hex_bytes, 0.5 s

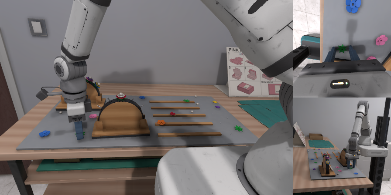R -211 345 458, 0 100 0, -38 0 92, 43. Base. Camera 367, 2 41 91, 100 -5 0

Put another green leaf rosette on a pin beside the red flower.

8028027D2800800800B42800800800
